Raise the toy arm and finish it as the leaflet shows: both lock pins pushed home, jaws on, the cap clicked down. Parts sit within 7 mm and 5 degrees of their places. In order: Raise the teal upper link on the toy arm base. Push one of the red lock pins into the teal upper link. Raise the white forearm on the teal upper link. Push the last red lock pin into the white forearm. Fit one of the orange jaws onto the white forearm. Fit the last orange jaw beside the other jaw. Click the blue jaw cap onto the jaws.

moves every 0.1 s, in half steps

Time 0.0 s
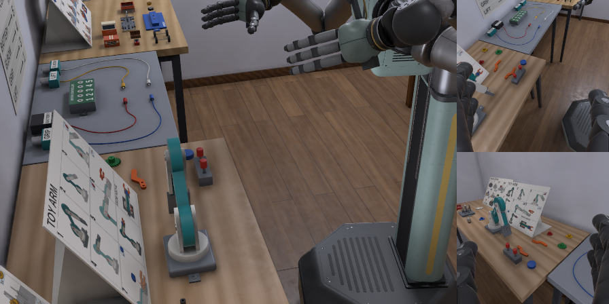C533 R494648648445508417417494555126t500425645i523574647m500574647r477574647e576690746 L541622527444549566580515557126t500576645i523426647m500426647r477426647e640632497

R502498501 L503498503
B500503500
B500510500
R503500500 B501520500
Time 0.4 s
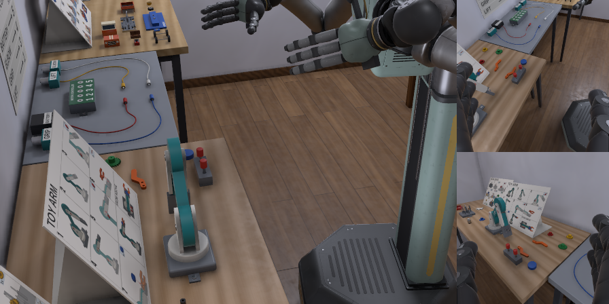C533 R494648646445508417417494555126t500425645i523574647m500574647r477574647e576690745 L541621526444550566580515557126t500576645i523426647m500426647r477426647e640632496

B502531500
B502541500
B502548500
B502555499
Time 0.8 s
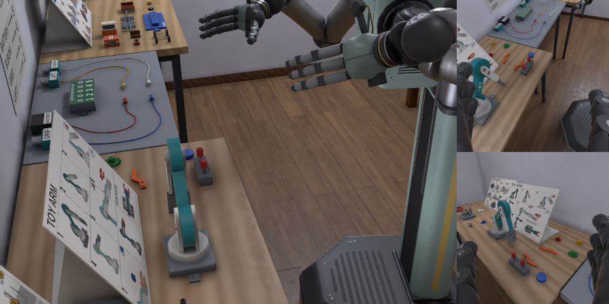C533 R493648627445508417417494555126t500425645i523574647m500574647r477574647e575690728 L540622506444549566580515558126t500576645i523426647m500426647r477426647e640632479

B503560499
B503564500
B503565500
B503567500
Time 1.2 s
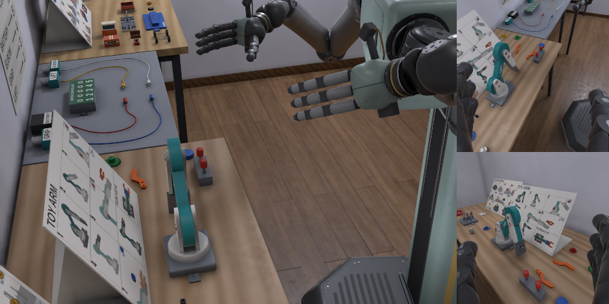C533 R492648599445508417417494555126t500425645i523574647m500574647r477574647e574690700 L539622478444549566581515557126t500576645i523426647m500426647r477426647e638632451

B503565500
B502562500
B502558499
B502553499
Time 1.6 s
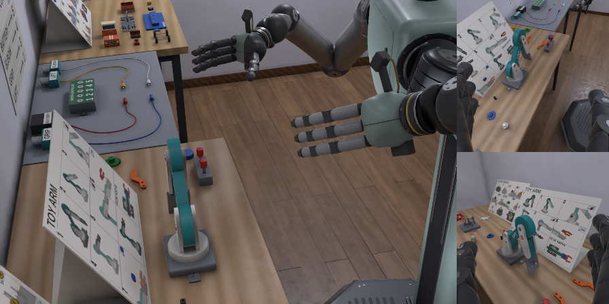C533 R491648572445508417417494555126t500425645i523574647m500574647r477574647e573690673 L537622451444549566581515557126t500576645i523426647m500426647r477426647e637632424

B502546500
B502537500
B502527500
B501518500
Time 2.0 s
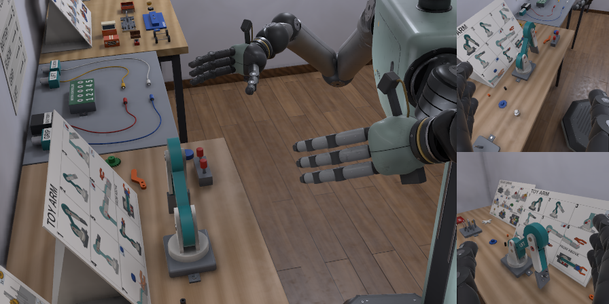C533 R490648558445508417417494555126t500425645i523574647m500574647r477574647e573690656 L537622437444549567581515557126t500576645i523426647m500426647r477426647e636632407

hold
hold
R503498505
hold
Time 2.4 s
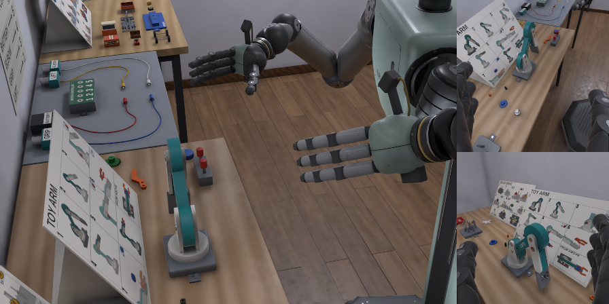C533 R490648557445508417417494555126t500425645i523574647m500574647r477574647e573690655 L537621437444550566581515557126t500576645i523426647m500426647r477426647e636632405

hold
hold
hold
hold
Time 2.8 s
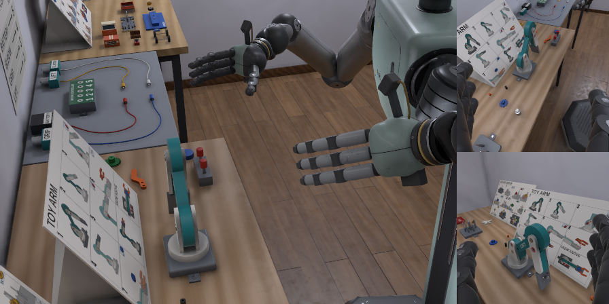C533 R490648556445508417417494555126t500425645i523574647m500574647r477574647e572690655 L537622435444549566581515557126t500576645i523426647m500426647r477426647e636632405

hold
Li500499500r500499500
Li500492496r500492496
Li500484492r500484492
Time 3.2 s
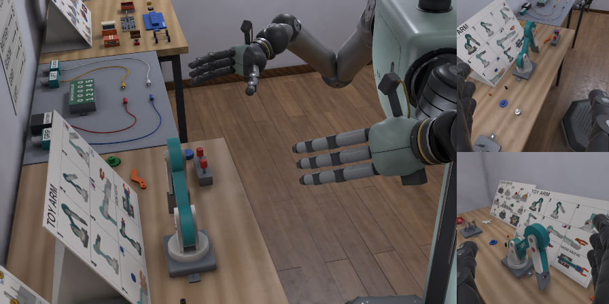C533 R490648557445508417417494555126t500425645i523574647m500574647r477574647e572690655 L537622436444549566581515557126t500576645i523422645m500426647r477422645e636632405

Li500481489r500481489
Li500483489r500483489
Li500487491r500487491
Li500491493r500491493
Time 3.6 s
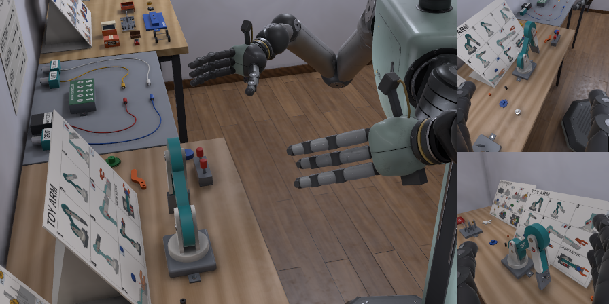C533 R490648557445508417417494555126t500425645i523574647m500574647r477574647e572690655 L537622436444549566581515557126t500576645i523400632m500426647r477400632e636632405

Li500495496r500495496
hold
Ri500502499r500502499 Li500498498r500498498
Ri500509496r500509496
Ri500514493r500514493
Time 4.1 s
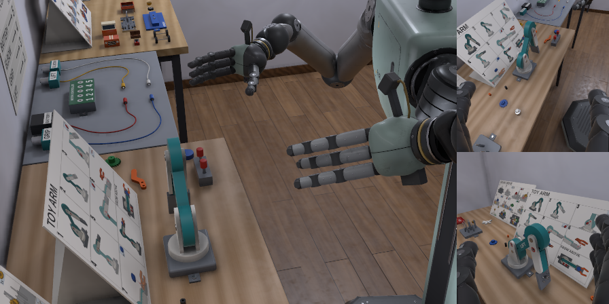C533 R490648557445508417417494555126t500425645i523579645m500574647r477579645e572690655 L537622436444549566581515557126t500576645i523399631m500426647r477399631e636632405

Ri500519489r500519489 Li500497498r500497498
Ri500515491r500515491
Ri500513491r500513491 Li500498498r500498498
Ri500509493r500509493
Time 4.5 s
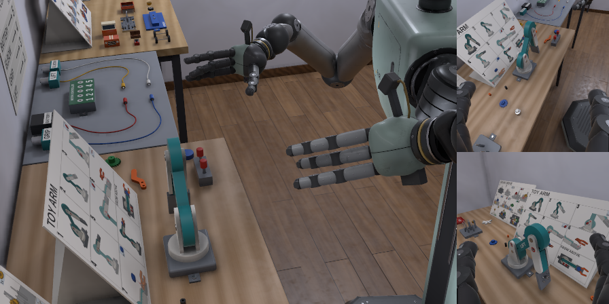C533 R490648557445508417417494555126t500424645i523597633m500574647r477597633e572690655 L537622436444549566581515557126t500576645i523397629m500426647r477397629e636632405

Ri500507494r500507494
hold
R500502503502498501500t500503500i500502498m500497500r500502498 L500500503499502502500t500497500m500503500
R496508502506494500500t500507500m500494500 L495502509496506505500t500494500m500507500e500494497
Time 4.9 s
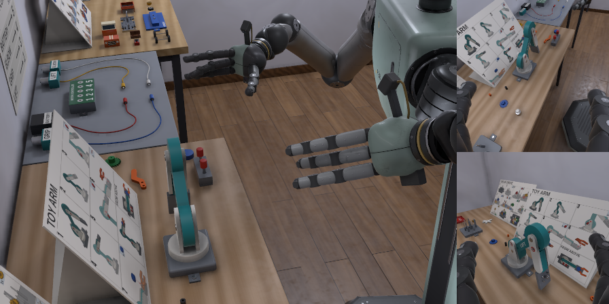C533 R490648557445508417416493554126t500425645i523602629m500573647r477602629e572689655 L536622436444549566581515557126t500575645i523397629m500427647r477397629e636632405

R487520503511488496500t500509500m500491500 L487504518494514510500t500491500m500509500e501488498
R479532506518482494500t500510500m500490500 L478508529492526516500t500490500m500510500e491484492
R474546509526478493500t500510500m500490500 L469512540488534524500t500490500m500510500
R470558511535476490500t500508500m500490500 L461516546486540530500t500492500m500511500
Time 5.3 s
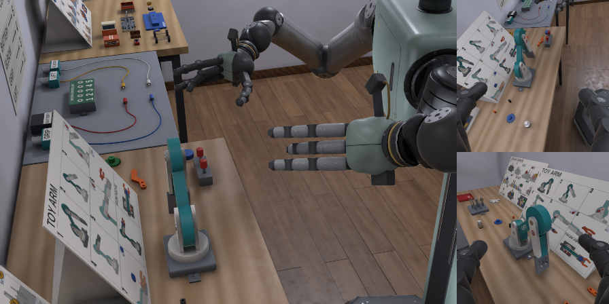C533 R485657558458525413409490540104t500438646i523602629m500559647r477602629e564683658 L531624443452548574587532536104t500562646i523397629m500441647r477397629e633630404

R470564511542478488500t500506499m500489499 L460518548484542531500t500494500m500511500
R474564512544482488500t500506499m500489499 L460518548486542530500t500494500m500511500
R480564515547484487500t500506500m500489500e425426502 L460518550484542531500t500494499m500511498
R483566514548486486500t500508500m500490500e428416502 L460518550486542532500t500493499m500511493
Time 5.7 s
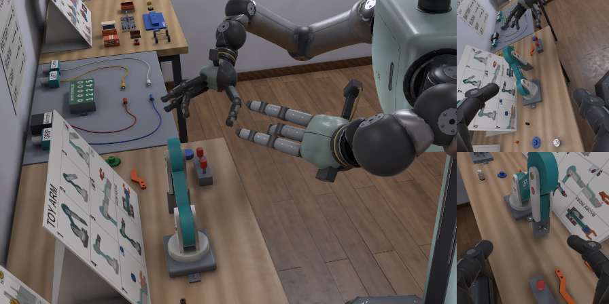C533 R479673561474556421403489524084t500444645i523602629m500546646r477602629e547669660 L521629454466548581584555503083t500555645i523397629m500455646r477397629e621626398

R484564516546490486500t500508500m500489500e431420492 L460518550484540531500t500492499m500511489
R484562516546490486500t500509500m500489500e430428478 L460518550484540531500t500491500m500510487
R486558514546492486500t500509499m500488500e429430467 L459516552484542531500t500491496m500510490
R489556509547496484500t500509500m500488500e430426459 L458518551483540530500t500490493m500504494
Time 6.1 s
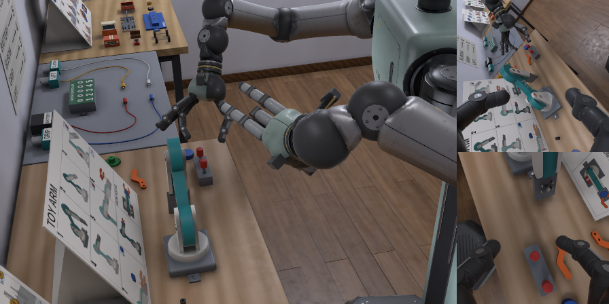C533 R476687564487581443401494514061t500454645i523602629m500533647r477602629e533653656 L512633465481551584565571471059t500545644i523397629m500469632r477397629e602623394

R494550508546500486500t500509500m500489500e434418455 L458518551481540531500t500491490m500503498
R496540507542504488500t500509500m500495500e444416455 L459516552483540533500t500491488
R499528507532506490500t500510500m500496500e455432457 L462516552483540530500t500491490
R500518506522504492500t500511500e473452470 L462516552483542530500t500492498i500502502m500507498r500502502
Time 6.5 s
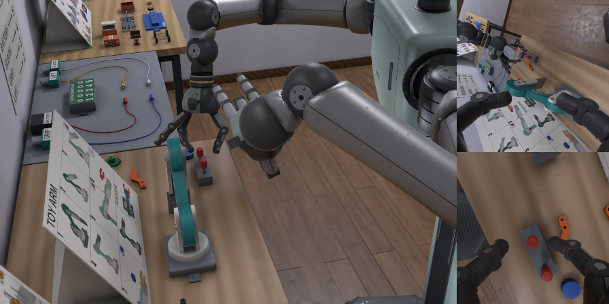C533 R475696565495594468401500516043t500464645i523602629m500525646r477602629e521636647 L503638475494559580534577446044t500533630i523397629m500471630r477397629e578622394

R500510506513502497500t500512500m500499500e484470482 L461516553481542531500t500504504i500501500m500501500r500501501
R502504504506502500500t500506498i500499501m500489497r500499501e492490491 L459518555483540533500t500502500e402480533
Rt500501500i500501500m500500501r500501500 L462516554484540531500t500499497i500499499m500497501e418462536
Rt500502500m500502501 L464516553483542530500t500496497i500500501m500506498r500501501e421450541
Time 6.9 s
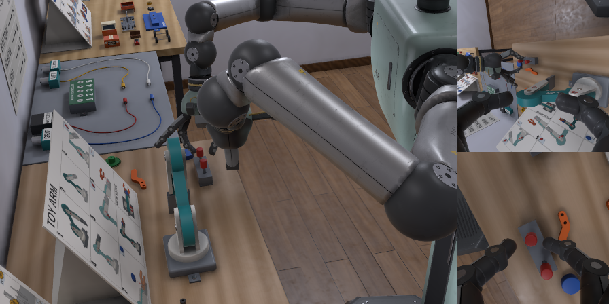C533 R474697566495596472401500517032t500471645i523603629m500520646r477603629e519633645 L493642487504569573496573431043t500533630i523397629m500472630r477398630e557618401

Rt500503500m500505501 L461518553481542531500t500491497i500502502m500515494r500504504e423448548
R502498501t500503500i500499501r500499501 L459518555481542531500t500500499i500500501m500498501r500499499e432438553
L461518553480540530500t500499499m500494502e442430556
L462516552480540530500t500502500m500491503e450422563
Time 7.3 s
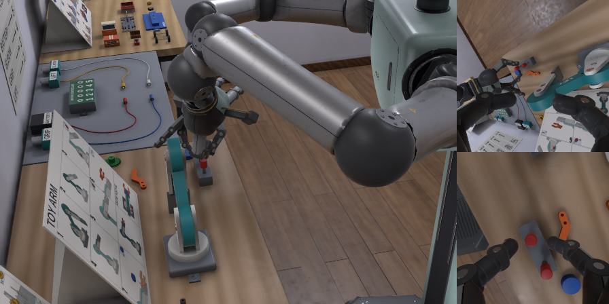C533 R474697566495596472401500517033t500474645i523603629m500524647r477603629e519633645 L485647496508578562463560429037t500530629i523398630m500475630r477398630e542604412

L462516552480542530500r500499499e452426570
L463518550480544530500e450440575
L463520550480544530500
L460520550480542530500
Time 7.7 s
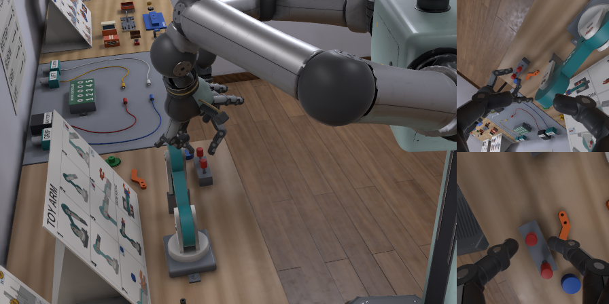C533 R474697566495596472401500517032t500474645i523603629m500524646r477603629e519633645 L475652509507590544426534442041t500530629i523398629m500472630r477398629e532591428

L462520552480542530500m500499500
L464522553481544529500
L466522550481542526500
L468520544482538524500
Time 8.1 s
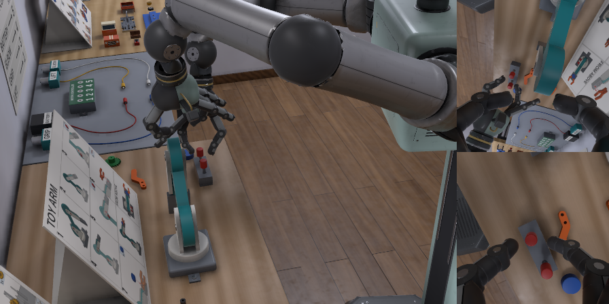C533 R474697566495596471401500517032t500474645i523603629m500524646r477603629e519633645 L466657519500596529406510467042t500531629i523398629m500471630r477397629e524584445

L476516535486530520500
L485510521491520514500
L493504512496512507500
hold
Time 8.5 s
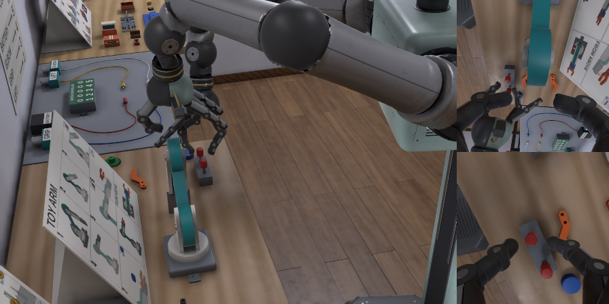C533 R474697566495596471401500517032t500474645i523603629m500524646r477603629e519633645 L463659524496597524402500480042t500531629i523398629m500471630r477397629e521582454

hold
hold
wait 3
R504496498 L504498498
hold
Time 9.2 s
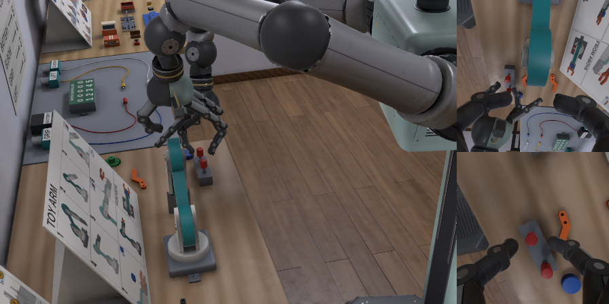C533 R474696566495596471401500517032t500474645i523603629m500524646r477603629e519633645 L463659524495597524402500480042t500531629i523398629m500471630r477397629e521582454

hold
L504498498
hold
R503500500
R503504500 L501506498
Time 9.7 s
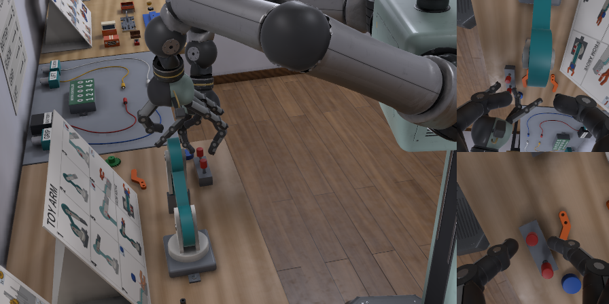C533 R475697566495596471401500517032t500474645i523603629m500524646r477603629e519633645 L463659524495597524402500480042t500531629i523398629m500471630r477397629e521582454

R504512501497500500500e500500503 L500514497
R504524501e505492509 L497528497
R504530501497500500500e505494509 L497538497499498502500e492516501
R503528503e503496505 L498538499
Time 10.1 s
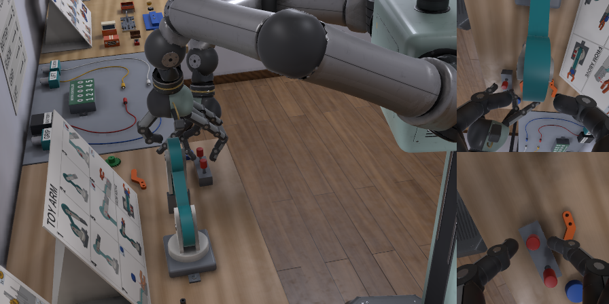C533 R475702566495595470401500517032t500474645i523603629m500524646r477603629e520632647 L462666523495597523402500479042t500531629i523398629m500471630r477397629e520585454

R503524503e502500501 L503528500
R503516500e498496499 L503520500
R501508498e497490497 L504510498
hold
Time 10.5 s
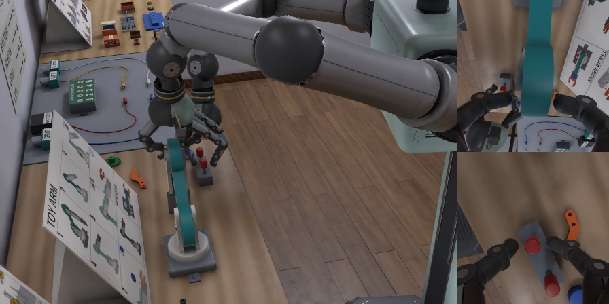C533 R475705566495595470401500517032t500474645i523603629m500524646r477603629e520630647 L462670523495597523402500479042t500531629i523398629m500471630r477397629e519587453

L501496498
hold
hold
Rt500501500m500499500 L503500500t500498500m500501500
Rt500504500m500495500 Lt500494500m500505500
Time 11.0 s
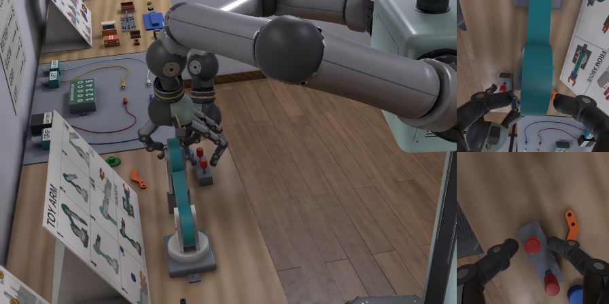C533 R475705566495595470401500517032t500474645i523603629m500524646r477603629e520630647 L462670523495597523402500479042t500530629i523398629m500471630r477397629e519587453

Rt500508500m500492500 Lt500491500m500508500
Rt500510500m500490500 Lt500489500m500510500
Rt500504500m500497499 Lt500502499m500511500
Rt500510497i500498502m500484494r500498502 Lt500501498m500501499
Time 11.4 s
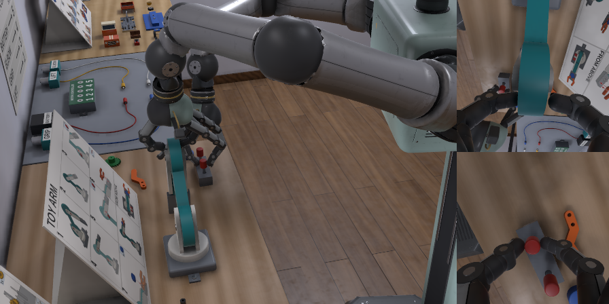C533 R475705566495595470401500517017t500482645i523603629m500516647r477603629e520630647 L462670523494597523402499479029t500525630i523398629m500479631r477397629e519587453

Rt500504499i500499500m500493498r500499500 Lt500494496i500503503m500509495r500504503
Rt500515494i500498502m500478491r500498502 Lt500485493i500506505m500517489r500506505
Rt500525488i500495504m500465480r500495504 Lt500482490m500522485r500506505
Rt500528485i500494505m500461474r500494505 L501496498502500501500t500486493i500506505m500520487r500506505
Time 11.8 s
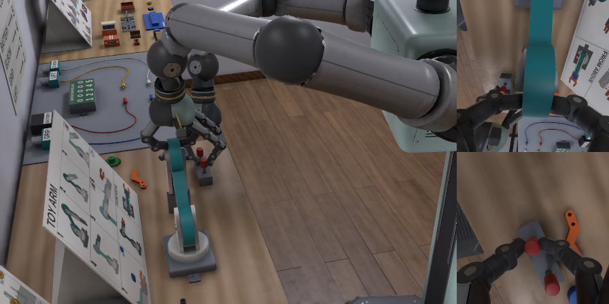C533 R475705567495595470401500517012t500483644i523599632m500513646r477599632e520630647 L463670523495597523402500479019t500521627i523402633m500485628r477402633e519587453

Ri500493505r500493505 Lt500484493i500506505m500523486r500506505
R503496500i500494505m500462475r500494505 L501492493502500501500i500507505m500524486r500507505
R503494500t500526486i500494504r500494504 L503488487504500501500t500484492i500506504m500525484r500507504
R503488500i500494504r500494504 L506480474507500501500t500484491m500526483r500505504
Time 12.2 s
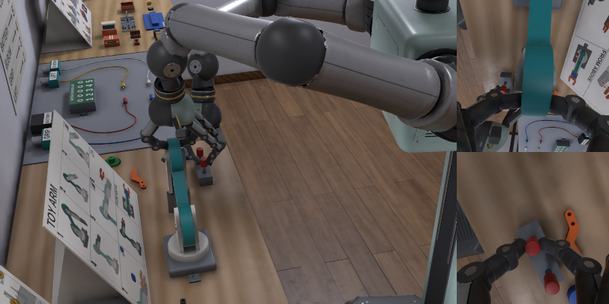C533 R475705567495595469401500517011t500485644i523591638m500513645r477591638e520630647 L463669522495597525402500480018t500520628i523410639m500484629r477411639e520588451

R504482498 L509472461512500502500i500505503r500506504
R503474497i500495503r500495503e500478497 L511470452513500503500i500505503m500526482r500506503
R503470497500498500500e496468499 L512474448513500503500i500505503r500502501
R504468495499496504500e502474501 L514476446512500502500i500504502r500501500
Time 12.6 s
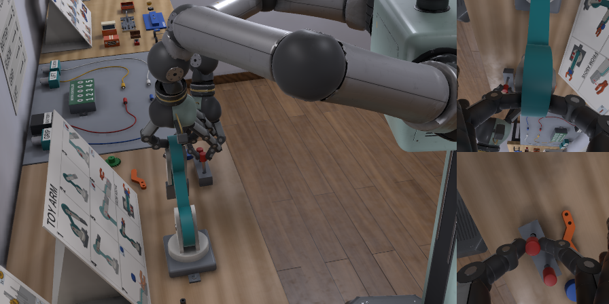C533 R475701567495595469401500517011t500485644i523586642m500513645r477586642e520626648 L464664516493594533402500480018t500520628i523414642m500484630r477417643e526588439

R504470493498492509500e504482508 L512480445512500502500r500503501
R506476487494486516500i500498501r500498501 L512486445512500502500
R508482478491480524500 L513488443510500503500t500485491i500502501r500504502
R512494471487476531500e520528529 L512492448510500503500
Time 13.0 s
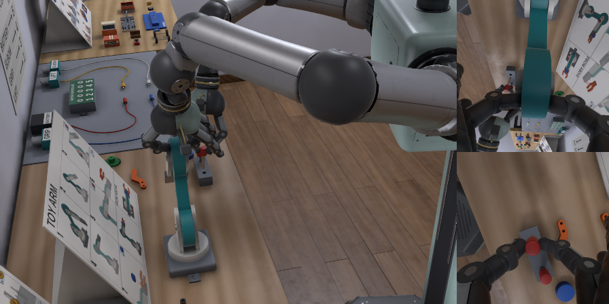C533 R476695564487593465401489506011t500485644i523584643m500513645r477584643e523624651 L466660503491590542402500480018t500520628i523418643m500484630r477420644e533591426

R514502468486472538500i500498501m500462476r500498501e527538533 L512496455509500502500
R515504466485472542500 L509500461507500501500
R518504463486474545500 L510502466507500501500
R519506461487476547500 L509502471504498501500
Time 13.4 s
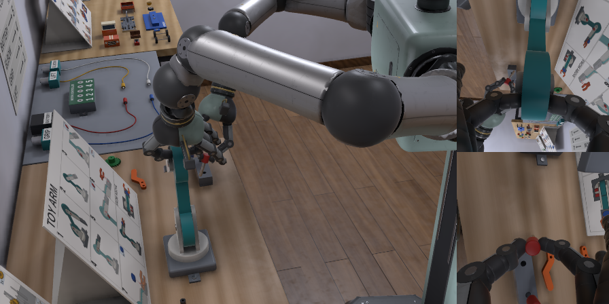C533 R478696557471583453408463491011t500485644i523582644m500513645r477582644e529632658 L468659496490587548402500480018t500520628i523419644m500484630r477421645e539595419

R521506460487478547500 L508502475504500501500
R523506457489480548500 L507504480
R523508454493484549500 L504504485
R524508450497486550500e517560499 L503502490500498500500
